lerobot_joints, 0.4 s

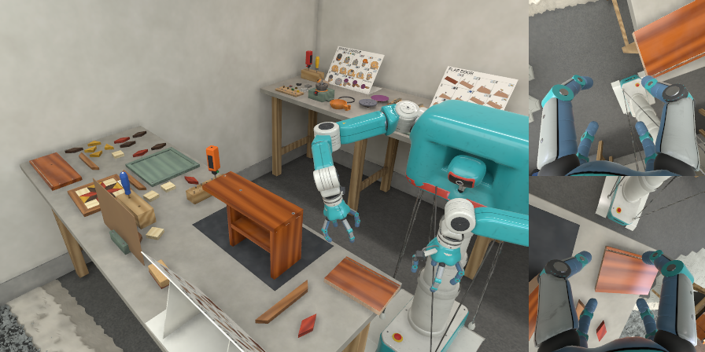R joints 70 48 -62 79 100 -88 -24, 498 -201 147, -20 26 -95, 41 90 16, 92, tips 0 -53 123, 52 0 123, 0 52 123, -52 0 123. L joints 79 37 -68 87 -94 88 -1, 496 103 171, 3 -7 -100, 41 -91 7, 88, tips 0 51 123, 50 0 123, 0 -50 124, -50 0 124. Torso joints 490. Base. Camera 1349 330 967, -58 -62 -52, -72 69 -2
{"right_j1.pos": 69.5, "right_j2.pos": 47.6, "right_j3.pos": -62.0, "right_j4.pos": 79.1, "right_j5.pos": 99.8, "right_j6.pos": -88.5, "right_j7.pos": -23.7, "right_grip.pos": 73, "right_thumb_x.pos": 0.0, "right_thumb_y.pos": -52.6, "right_thumb_z.pos": 123.3, "right_index_x.pos": 52.1, "right_index_y.pos": 0.0, "right_index_z.pos": 123.0, "right_middle_x.pos": 0.0, "right_middle_y.pos": 52.4, "right_middle_z.pos": 123.2, "right_ring_x.pos": -52.4, "right_ring_y.pos": 0.0, "right_ring_z.pos": 123.1, "left_j1.pos": 79.4, "left_j2.pos": 36.9, "left_j3.pos": -67.8, "left_j4.pos": 87.4, "left_j5.pos": -94.3, "left_j6.pos": 87.6, "left_j7.pos": -0.6, "left_grip.pos": 70, "left_thumb_x.pos": 0.0, "left_thumb_y.pos": 51.4, "left_thumb_z.pos": 123.3, "left_index_x.pos": 50.1, "left_index_y.pos": 0.0, "left_index_z.pos": 123.3, "left_middle_x.pos": 0.0, "left_middle_y.pos": -50.0, "left_middle_z.pos": 123.5, "left_ring_x.pos": -50.3, "left_ring_y.pos": 0.0, "left_ring_z.pos": 123.5, "t1.pos": 490.0, "forward.pos": 0.0, "left.pos": 0.0, "turn_left.pos": 0.0}

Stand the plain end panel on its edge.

{"right_j1.pos": 67.6, "right_j2.pos": 42.2, "right_j3.pos": -62.2, "right_j4.pos": 67.5, "right_j5.pos": 99.3, "right_j6.pos": -80.7, "right_j7.pos": 0.7, "right_grip.pos": 73, "right_thumb_x.pos": 0.0, "right_thumb_y.pos": -52.7, "right_thumb_z.pos": 123.2, "right_index_x.pos": 52.1, "right_index_y.pos": 0.0, "right_index_z.pos": 122.9, "right_middle_x.pos": 0.0, "right_middle_y.pos": 52.8, "right_middle_z.pos": 123.2, "right_ring_x.pos": -52.9, "right_ring_y.pos": 0.0, "right_ring_z.pos": 123.0, "left_j1.pos": 77.6, "left_j2.pos": 38.0, "left_j3.pos": -68.3, "left_j4.pos": 89.9, "left_j5.pos": -97.7, "left_j6.pos": 80.3, "left_j7.pos": -32.7, "left_grip.pos": 72, "left_thumb_x.pos": 0.0, "left_thumb_y.pos": 52.1, "left_thumb_z.pos": 123.1, "left_index_x.pos": 52.3, "left_index_y.pos": 0.0, "left_index_z.pos": 123.1, "left_middle_x.pos": 0.0, "left_middle_y.pos": -52.1, "left_middle_z.pos": 123.3, "left_ring_x.pos": -52.6, "left_ring_y.pos": 0.0, "left_ring_z.pos": 123.3, "t1.pos": 490.2, "forward.pos": 0.0, "left.pos": 0.0, "turn_left.pos": 0.0}
